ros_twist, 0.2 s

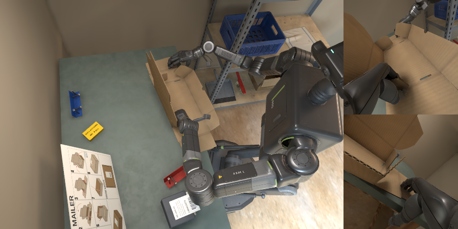R 508 -385 793, 36 17 -92, 82 40 40, 91, tips 15 -6 124, 21 100 125, 4 101 124, -13 100 121, -28 100 105. L 397 -30 817, -15 -13 -98, -61 79 -1, 0, tips 13 -31 123, 20 -44 123, 4 -45 124, -12 -47 120, -27 -48 109. Base. Camera 429 550 1960, 3 -47 -88, -97 -23 9

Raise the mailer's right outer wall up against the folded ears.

right_twist: {linear: {x: 0.000, y: 0.000, z: 0.000}, angular: {x: 0.00, y: 0.00, z: 0.00}}
right_gripper: {position: 0.088}
right_thumb: {thumb_x: 0.000, thumb_y: 0.000, thumb_z: 0.000}
right_index: {index_x: 0.000, index_y: 0.000, index_z: 0.000}
right_middle: {middle_x: -0.005, middle_y: -0.007, middle_z: 0.002}
right_ring: {ring_x: 0.000, ring_y: 0.000, ring_z: 0.000}
right_little: {little_x: 0.000, little_y: 0.000, little_z: 0.000}
left_twist: {linear: {x: 0.013, y: -0.007, z: 0.053}, angular: {x: 0.00, y: 0.00, z: 0.00}}
left_gripper: {position: 0.000}
left_thumb: {thumb_x: 0.000, thumb_y: 0.000, thumb_z: 0.000}
left_index: {index_x: 0.000, index_y: 0.000, index_z: 0.000}
left_middle: {middle_x: 0.000, middle_y: 0.000, middle_z: 0.000}
left_ring: {ring_x: 0.000, ring_y: 0.000, ring_z: 0.000}
left_little: {little_x: 0.000, little_y: 0.000, little_z: 0.000}
cmd_vel: {linear: {x: 0.000, y: 0.000}, angular: {z: 0.00}}
